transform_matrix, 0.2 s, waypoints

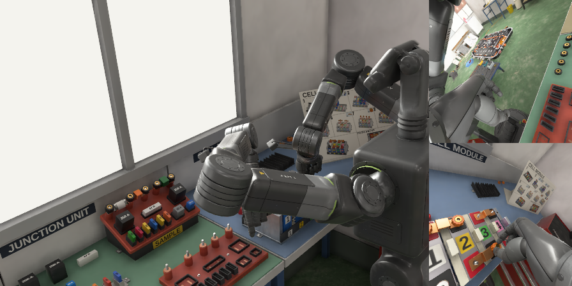R 343 -25 987, 1 0 -100, 53 -85 0, 1, tips 16 35 124, 16 59 126, 6 44 74, -10 40 66, -21 39 59. L 248 332 1055, 0 0 -100, 83 -57 0, 20, tips 15 -22 124, 15 -71 126, 7 -43 74, -10 -40 66, -22 -39 59. Base. Camera -412 1020 1724, 68 -61 -41, -69 -72 -8
right matrix: 0.846 0.534 0.010 0.343 0.534 -0.846 0.002 -0.025 0.009 0.004 -1.000 0.987; gripper: 0.001; thumb: 0.016 0.035 0.124; index: 0.016 0.059 0.126; middle: 0.006 0.044 0.074; ring: -0.010 0.040 0.066; little: -0.021 0.039 0.059
left matrix: 0.565 0.825 -0.002 0.248 0.825 -0.565 -0.001 0.332 -0.002 -0.001 -1.000 1.055; gripper: 0.020; thumb: 0.015 -0.022 0.124; index: 0.015 -0.071 0.126; middle: 0.007 -0.043 0.074; ring: -0.010 -0.040 0.066; little: -0.022 -0.039 0.059
base: 0.000 0.000 0.000

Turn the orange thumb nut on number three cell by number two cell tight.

right matrix: 0.850 0.527 -0.001 0.340 0.527 -0.850 0.002 -0.026 0.000 -0.002 -1.000 0.982; gripper: 0.002; index: 0.015 0.061 0.126
left matrix: 0.565 0.825 -0.001 0.248 0.825 -0.565 -0.002 0.332 -0.002 0.000 -1.000 1.055; index: 0.015 -0.072 0.126; little: -0.021 -0.039 0.059
